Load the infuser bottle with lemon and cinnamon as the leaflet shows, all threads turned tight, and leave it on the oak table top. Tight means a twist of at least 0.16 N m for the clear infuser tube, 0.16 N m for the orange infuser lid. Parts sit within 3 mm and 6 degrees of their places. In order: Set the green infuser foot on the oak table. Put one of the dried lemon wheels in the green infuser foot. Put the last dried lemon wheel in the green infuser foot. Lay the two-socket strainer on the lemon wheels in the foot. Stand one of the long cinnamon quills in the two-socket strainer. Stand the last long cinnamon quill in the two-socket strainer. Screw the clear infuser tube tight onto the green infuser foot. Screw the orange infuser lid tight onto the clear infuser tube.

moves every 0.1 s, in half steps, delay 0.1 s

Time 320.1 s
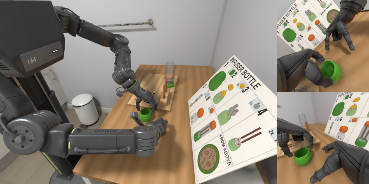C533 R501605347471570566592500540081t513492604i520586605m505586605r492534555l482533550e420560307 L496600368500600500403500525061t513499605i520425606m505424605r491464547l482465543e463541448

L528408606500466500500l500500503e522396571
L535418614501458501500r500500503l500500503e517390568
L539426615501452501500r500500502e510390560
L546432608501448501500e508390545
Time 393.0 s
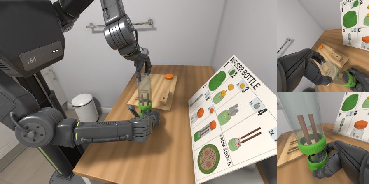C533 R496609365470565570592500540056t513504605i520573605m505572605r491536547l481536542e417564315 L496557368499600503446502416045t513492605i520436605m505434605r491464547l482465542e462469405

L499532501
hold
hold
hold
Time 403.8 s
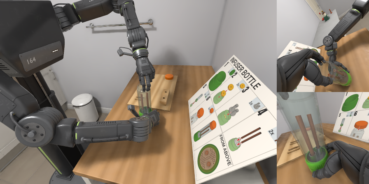C533 R496609365470565570592500540056t513503605i520572605m505571606r491536547l481536542e417564316 L495568366501600501479499598045t513494605i519437605m505435605r492467550l482467545e472490452

L493502505500634503500r500499499l500499499e512594460
L493502505499636504500e514570427
L493502505499622504500e512544417
L495502503500600503500e511526416
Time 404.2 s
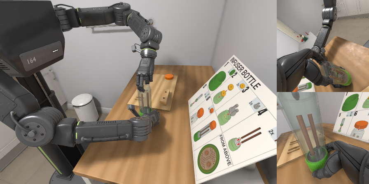C533 R496609366470565570592500540056t514503605i520572605m505571606r491536547l481536542e417564315 L495568367501600501544499590045t513494605i519437605m505435605r492466548l482466544e473505449

L496502502499564501500t501467493r500499499l500499499
L497500503500534500500
Rt500534494m500485497
L497500503
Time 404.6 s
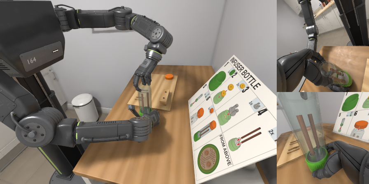C533 R497609366470565570592500540056t514503605i520572605m505571606r491536547l481536542e417564315 L495568367500600499578501563045t513494605i519438605m505435605r492465547l482465543e475508440

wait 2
Lt501476497i499514497m500514496r500499500
Lt500493500i500504499m500504499r500499500
L497500500501496499500t500501500i500499500m500499500r500501500
L497498500501492499500t500501500i500498500m500498500r500501500
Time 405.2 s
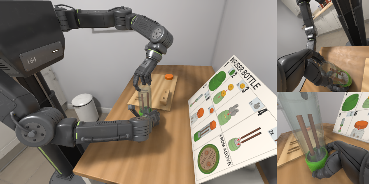C533 R497609366470565570592500540056t513503605i520572605m506571606r491536547l481536542e417564315 L494568367500600499579501561046t512495605i520437605m505435606r492464547l482465543e475508439

L499498499500478500500t500502500i500498500m500498500
L499498499500462500500t500503500i500498500m500497500
L500498497500428500500t500505500i500492500m500493500r500500501l500500501e494484551
L500498497500396500500t501502500i500489500m500492500l500501503
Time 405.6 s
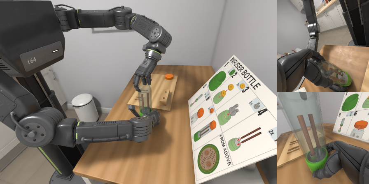C533 R497609365470565570592500540056t513503604i520572605m506571606r491536547l481536542e417564315 L495568367500600500570500571052t512497605i520434606m505432606r492465547l482465543e475508442

L500496497500374500500t501498500i500493500m501495500r500501505l501503504
L499496499499364499500r500501504l500501503e486420555
L497494497497376500500t500497500i500501500e488396519
L497494497494392500500r499500502l500500501e489388488
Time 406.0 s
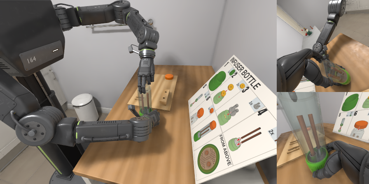C533 R497609365470565570592500540056t512503604i520572605m506571606r491536547l481536542e417564316 L495568367501600503511497599059t513497605i520425606m505425606r492466552l482467546e473501452

L494494497494406500500r499500504l501501503e492418482
L494498500496402502500r500499503e497478497
L496498499497388500500r500500502
L501496499496372499500l500500501
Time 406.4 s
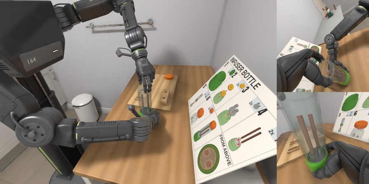C533 R497609365470565570592500540056t512503604i520572605m506572606r491536547l481536542e417564315 L495568367499600502458498591058t513496605i520426606m506425606r492466555l482467549e471487451

L507494498497362495500e515544462
L507494498497358495500e516522431
L504494498498356496500e514492394
L501496499500356497500e504452364
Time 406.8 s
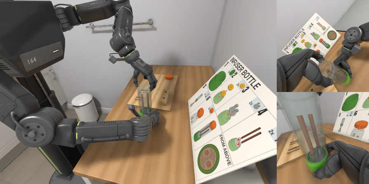C533 R497609365470565570592500540056t512503604i520572605m506571606r491536547l481536542e417564315 L495568367498600500408498540058t513496605i520426606m506425606r492466555l482467550e473494448

L500496503503356497500e488426339
L499498504504356498500e472422330
L499496507504354498500e458430334
L499496504504368498500e458458361
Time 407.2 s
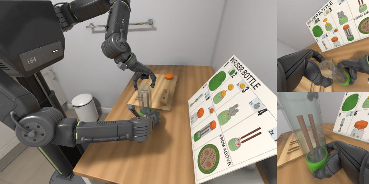C533 R497609365470565570592500540056t512503604i520572605m506572606r491536547l481536542e417564315 L496568367498600499407498465058t513496605i520426606m506425606r492466555l482467550e473485426

L497494503503388497500e466482394
L496496499501422499500
L496496499501454499500
hold
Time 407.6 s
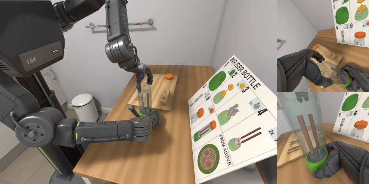C533 R497609365469565570592500540056t512503604i520572605m506572606r491536547l481536542e417564316 L496568367500600499441499419058t512496604i520426606m506425606r492466555l482467550e468480409

hold
hold
hold
L497500503t500497500i500502500m500503500
Lt500495500i500504500m500505500
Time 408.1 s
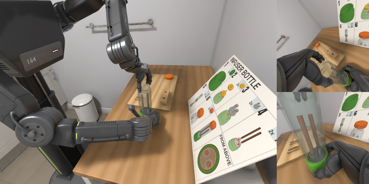C533 R497609365470565570592500540056t512503604i520572605m506572606r491536547l481536542e417564315 L496568367500600500446500416058t512496605i520426606m506425606r492466555l482467550e467480407

Lm500505500
Lt500501500i500504500m500505500
L499498501500504500500t500501500i500504500m500505500
Rt503534494 L499500501500508500500i500504500m500506500
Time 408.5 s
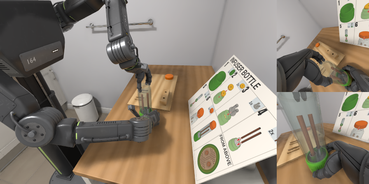C533 R497609365470565570592500540056t512503604i520572605m506572606r491536547l481536542e417564315 L496568367500600500446500416050t512494605i520431606m506432606r492466555l482467550e467480407

L499500501500526500500i500505500m500506500
L500500500500550500500i500505500m500506500
L499500499500586500500i500505500m500506500
L497502497499616501500i500506500m500506499e518490575
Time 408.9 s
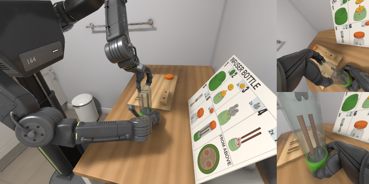C533 R497609365470565570592500540056t513503604i520572605m506571606r491536547l481536542e417564315 L496568367500600500433500426048t513496604i520436606m505435606r492466555l482467550e467479408

L496502496499638501500i500501500m500507499e532514620
L496502496499648501500t500498500e535532641
L494502497499650501500t500486500i499507498m500507498r500500499l500500499e531556660
L493502499497652500500t500473497i499514497m500512496r500500498l500500498e517552655
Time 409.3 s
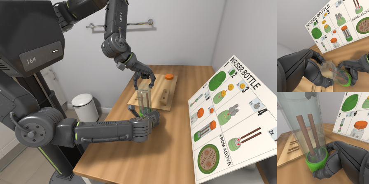C533 R496609365470565570592500540056t513503604i520572605m506571606r491536547l481536542e417564315 L496568367500600501401500489048t514497604i520437606m505436606r492466555l482467550e471478422

L493502499497652500500t501463493i498519495m500518494r500500497l501500498e506554643
L492502500497648500500t501465493m499519493l501499498e497544618
L493502502497630500500m499520493r500500498l501499498e494534588
L495502503497608500500t502466493r500500498l500500498e494526554
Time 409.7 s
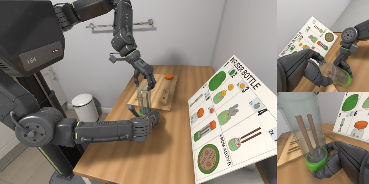C533 R496609365470565570592500540056t513503604i520572605m506571605r491536547l481536542e417564315 L495568366499600502423499564045t513494605i519438606m505435606r492466553l483467547e472486444

L496502502497580500500r500500498l500500498e497522530
L497502500497558500500e500522518
L497502500499544501500r500500498l500500498e501524514
L497502500499540501500
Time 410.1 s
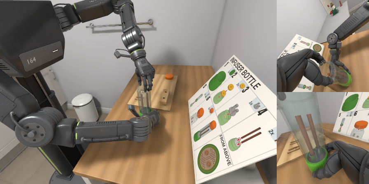C533 R496609365470565570592500540056t513503604i520572605m506571605r491536547l481536542e417564315 L495568366501600500459500591045t513494605i519438606m504436606r492466550l482467545e471489452

L496500502499538501500
L496502502499538501500t500466493r500499498l500499499
L496502502500536500500
L496502502500536500500
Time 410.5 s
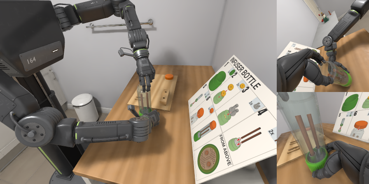C533 R496609365470565570592500540056t514503604i520572605m506571605r491536547l481536542e417564315 L495568366500600499478501598045t515494605i519438606m504436606r492466548l482466544e472493454

L496502502500530500500
L496502502501524501500t497466493r500499499l500499499
L496500502501518501500
L497502500501514501500
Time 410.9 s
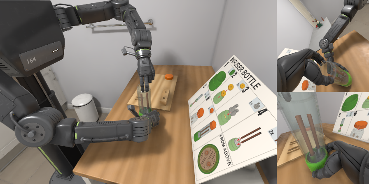C533 R496609365470565570592500539056t514503604i520572605m506571605r491536547l481536542e417564315 L495568366500600499493501600045t516494605i519438606m504436606r492465547l482465543e472497455

R497498500500500500500 L497500500500500500500t495466493r499499500
hold
L497498500
L497498500500498500500
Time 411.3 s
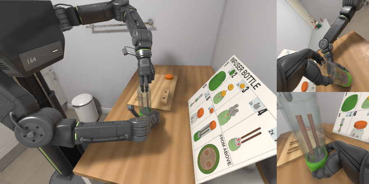C533 R496609365471565570592500539056t514503605i520572605m505571605r491536547l481536542e417565315 L495568366500600499494501600045t514494605i519438606m504436606r491464547l482465542e472498455

hold
Rt500534494i499483499 Lt497471495i499516496m501517494
Lt498488499i500507499m501507498
Lt500501500i500499500m500499500
Lt500501500
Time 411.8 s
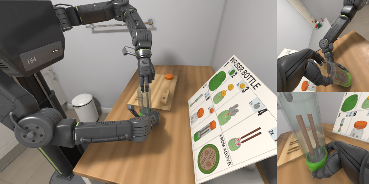C533 R496609365471565570592500539056t514503605i520572606m505571605r491536547l481536542e417565315 L495568366500600499493501600045t514495605i519438606m504436606r491464547l482465542e472498455

L497498500t500501500i500498500m500498500
L497480500t500502500i500498500m500497500
L499458501t500504500i500495500m500495500
L510440522500494500500t499507500i500486500m500488500r500500503l500501501
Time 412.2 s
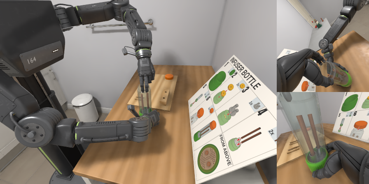C533 R496609365470565570592500539056t513503604i520572606m506571605r491536547l481536542e417564315 L495568366500600499494501600050t514497605i519435606m504434606r491464547l482465542e472498455

L524436551500488500500t499511499i500482499m501485499r500501503l500502504e481472545
R497502500500498500500 L540460584500480500500t499507500i500487499m501488499r501502506l501503504e473484567
R499504501 L553492609500474500500t499501500i501495499r500501503l501501505e467496575
R499504501501498501500 L560520621500468500500r500499503
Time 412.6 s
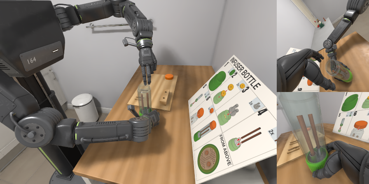C533 R496609365470565570592500540056t513504604i520573606m506572606r491536547l481536542e417564315 L498559372501600499489501599076t513507604i519417605m504419605r491465551l482467546e469494461

L564534627500462500500r500500502
R497504500 L563538624503456500500l500500502
L560538621503452500500
L559536614503450500500r500500501e470508546
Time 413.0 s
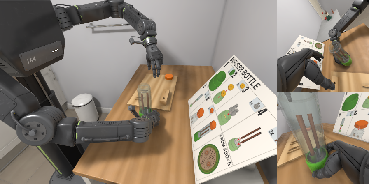C533 R496609365469564570592500540056t513503604i520572606m506571605r491536547l481536542e418564316 L508563392500600499470501595075t513505604i520417605m505417605r492466554l482467549e463496473

L554534608500448500500r500500501e474506538
Rt499534494e506498503 L552532603500448500500e478502531
L549530601500448500500e476506530
L551530599501448499500e479516527
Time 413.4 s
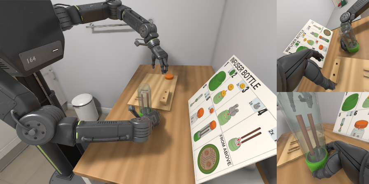C533 R496609365469564570592500540056t513503604i520572606m506571605r491536547l481536542e418563316 L517569409500600499445501583075t513505604i520417605m505417605r492466555l482467550e458497480

L551530599503448500500e483522522
L554534605503448500500e488522516
L557534610501448499500e491516510
L560536618501450499500
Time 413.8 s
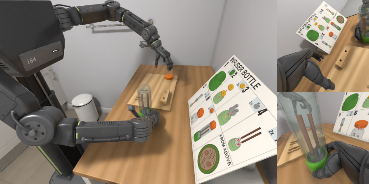C533 R496609365469564570592500540056t513503604i520572606m506571605r491536547l481536542e418564316 L525574425500600500424500565075t513505604i520417605m505417605r492466555l482467550e455500484

L562538623501454499500
L562542625501458499500
L563546624501464499500
L554556608501470499500
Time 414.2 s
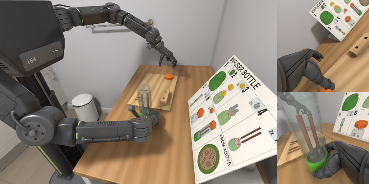C533 R496609365469564570592500540056t513503604i520572606m506571605r491536547l481536542e418564316 L535580444500600500410500543075t513505604i520417605m505417605r492466555l482467550e454503485

L544566585501476499500
L529568555501482499500
L516562530
L506544511501494499500
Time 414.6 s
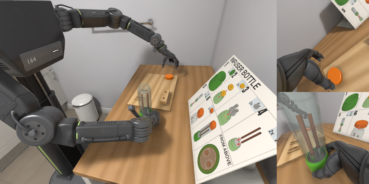C533 R496609365469564570592500540056t513503604i520572606m506571605r491536547l481536542e418564316 L543589460500600500404500529075t513505604i520417605m505417605r492466555l482467550e457511482

hold
hold
hold
hold
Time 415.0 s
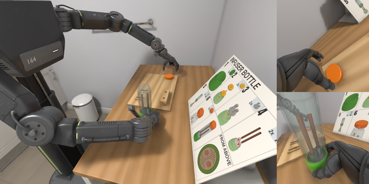C533 R496609365469564570592500540056t513503604i520572606m506571605r491536547l481536542e418564316 L544595461500600500404500526075t513505604i520417605m505417605r492466555l482467550e458514480

hold
hold
L497498497
L497498495
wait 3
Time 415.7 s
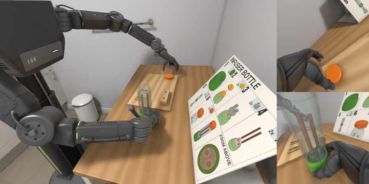C533 R496609365469564570592500540056t513503604i520572606m506571605r491536547l481536542e418564316 L544595461500600500404500527075t513505604i520417605m505417605r492466555l482467550e458514480

hold
L497514497
L497530497
L497548497e511532475
L499556499
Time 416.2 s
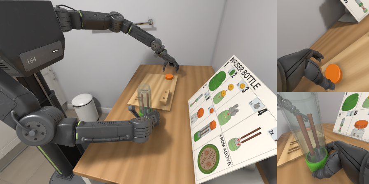C533 R496609365469564570592500540056t513503604i520572606m506571605r491536547l481536542e418564316 L543597461500600500404500527075t513505604i520417605m505417605r492466555l482467550e458515479

L499554499
L497546497
L497528497
L497514497
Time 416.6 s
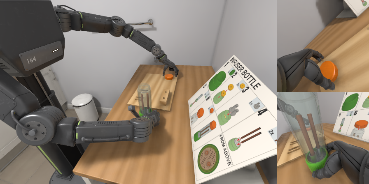C533 R496609365469564570592500540056t513503604i520572606m506571605r491536547l481536542e418563316 L544605461500600500404500527075t513505604i520417605m505417605r492466555l482467550e459521476

L499504499
hold
hold
hold
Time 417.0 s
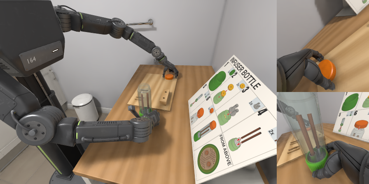C533 R496609365469564570592500540056t513503604i520572606m506571605r491536547l481536542e418563316 L544608461500600500404500527075t513505604i520417605m505417605r492466555l482467550e459523475

Lt500497500i500504500m501503500
Lt500495500i500507500m501505500
Lt500495500i500507500m500505500
Lt500495500i500507500m500505500
Lt500495500i500507500m500505500
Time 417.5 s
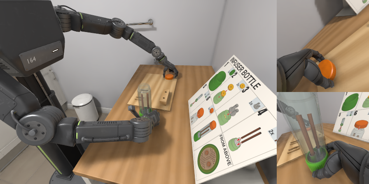C533 R496609365469564570592500540056t513503604i520572606m506571605r491536547l481536542e418563316 L544608461500600500404500527064t513500605i520424605m505422605r492466555l482467550e459523475

Lt500495500i500506500m500505500
Lt500495500i500506500m500505500
Lt500501500i500501500m500505500
Lt500501500m500505500
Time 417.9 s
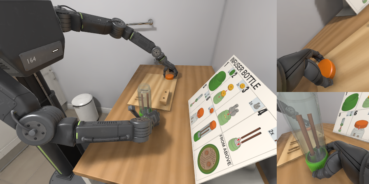C533 R496609365469564570592500540056t513503604i520572606m506571605r491536547l481536542e418563316 L544608461500600500404500527055t512496604i520429605m505428605r492466555l482467550e459523475

Lm500505500
Lt501486500i499506500r500500499l500500499
Lt501472497i499513499m500509498r500500498l501500498
L497494497t502463493i498517498m500514496
